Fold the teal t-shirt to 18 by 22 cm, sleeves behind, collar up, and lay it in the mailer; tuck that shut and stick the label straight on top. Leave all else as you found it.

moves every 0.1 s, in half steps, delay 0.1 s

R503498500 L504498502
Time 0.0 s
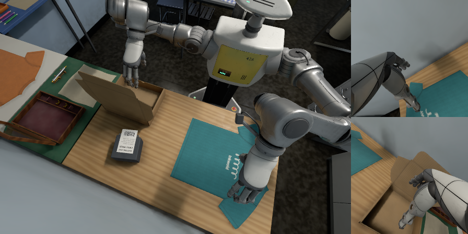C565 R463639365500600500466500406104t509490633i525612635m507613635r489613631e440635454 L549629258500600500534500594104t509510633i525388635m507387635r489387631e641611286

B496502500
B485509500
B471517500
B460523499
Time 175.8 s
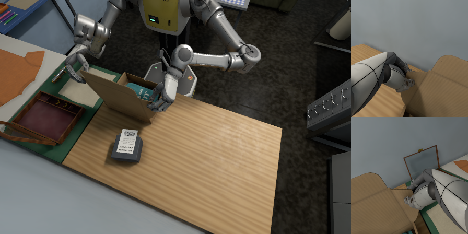C565 R402643363536565433412500453000t518544633i524559635m507562635r488565632e378680455 L476643331427564478472501596000t518454633i524440635m506436636r488433632e587639389

R517502502500514500500t499506498 L487500516500486500500t500494498
R517500502502514499500t499506498 L486498514500486500500t500494498
R514498502502512499500t499506498i499495498m500495498 L486498514501488502500t500494497
R514498502500512500500t499506498r501495498 L486498514501490502500t500494498
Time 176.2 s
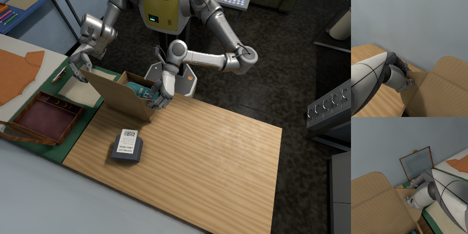C565 R404643363530564429408500461000t518545633i525559635m506562636r488566632e381680453 L475643333429564471463501593000t518454633i524440635m506436636r488433632e583641388

R514500502500510500500t499506498 L487498513500490500500t500494498
R514500502499508498500t499506498r500495499 L489498512500492500500t500495499
R510500500500508500500t499506498r500496499 L489498512501492502500t499495498i499506497
R509500498t499506498 Lt499495498m500505498
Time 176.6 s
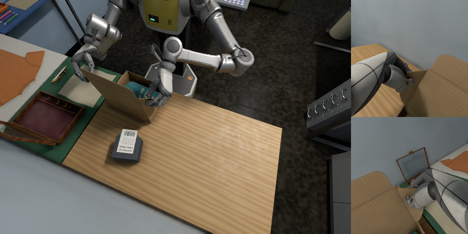C565 R406643363523564427405500469000t518545633i525559635m507562636r489567632e384680450 L474643334432564465455501589000t518453633i524439635m506437635r488435632e579642386

R507498499502502499500t499506498r500495498 Lt499496498i499507497
Rt499506498m500494497 Lt499496498
Rt499506498 Lt499495498
Rt499506498 Lt499495498
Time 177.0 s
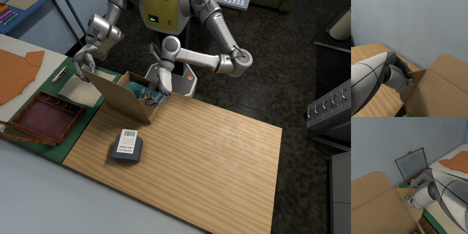C565 R406643363522565427404500471000t518544633i525558635m507562636r488567632e385680449 L473643334432564464453500588000t518454632i524439635m507438635r489437631e578642386

Rt499506498 Lt499495498
Rt499506498 Lt499495498
Rt499504499i499496499m499496498r500497499 Lt499496498i499508497
Rt500501500i500499500m500499500r500499500 Lt499496499m500503499r500501500
R503500500t500499500i500501500m501500500r500501500 Lt499495499i500507498
Rm501500500 Lt499495499
R501500502t500501500i500499500m500499500r500497499 Lt499495498r500502499
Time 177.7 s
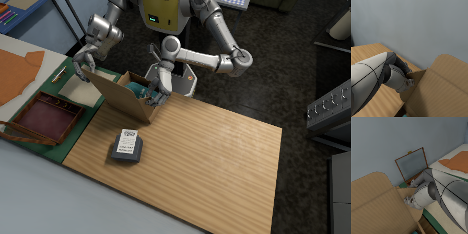C565 R406643363522565427404500471002t517543633i525559635m507563636r488569632e385680449 L473643334432564464454500589000t518454633i524439635m507438635r489437631e578642386

R500498503i500499500r500497499 Lt499494498i499506498m500504499
R498498504t500500499i500501500m499500499r500498499 Lt499494498
R498498504499496498500t499496499i500506500m499505499r500502499 Lt499494498
R497498505499494498500t500499500i500502500m499500499r500497499 Lt500493498
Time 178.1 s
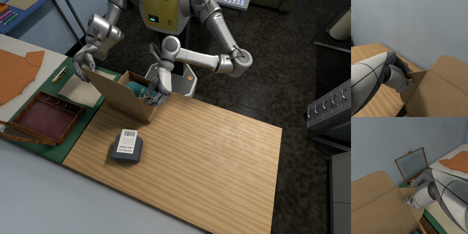C565 R406643363522565427404500471003t517542634i525559635m507563636r488570632e384680449 L473643335432564464454500589000t518455633i525440635m507439635r489437631e578642386

R493498508500494500500t499496500i500504500m500502499r500500499 Lt500493497r500502499
R490500510500494500500t499497500i500503500m500501500 Lt500492497
R489500512500494500500t499492500i500507500m500505500r501504499 Lt500492497
R489498512500494500500t499496501i500503500m500502500r501502499 Lt500492497
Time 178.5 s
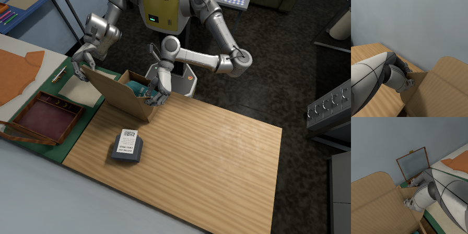C565 R405643365526564428406501466013t516537633i525565635m507567635r488572631e382681452 L473643335432564465454500589000t518456633i524441635m507439635r488435632e578642386

R489498512500494500500t499495501i500504500m500503500r500503500 Lt500492498
R490498510500494500500r500501501 Lt500492498m499504498
R492498509500496500500r500500501e486500511 Lt500492498
R495498507500498500500r500498500 Lt500492497
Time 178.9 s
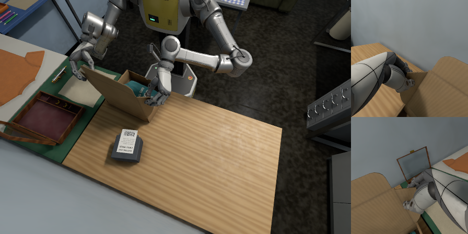C565 R403643366529564429407500462022t515532634i525569635m507570635r489575631e381682454 L473643335432564465454500589000t518455633i524441635m507439635r488435632e578642386

Rr500497500 Lt500492497
Rr500497500 Lt500492497
Lt500492497
Lt500492497
Lt500492497
R500498503500498500500r499498499 Lt500492497
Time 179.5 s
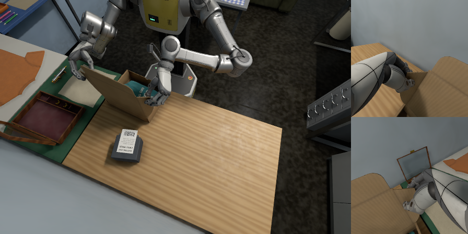C565 R402643367530564430408500461023t515531634i525570635m507570635r489572632e379681455 L473643335432564465454500589000t518455633i524441635m506439635r488435632e578642386

R498498504500494500500 Lt500492497
R495498504500492500500r500498500 Lt500492497
R495498504500490500500m500499500r501500500 Lt500492497i499504499
R494500502500486500500r500499500 Lt500492498
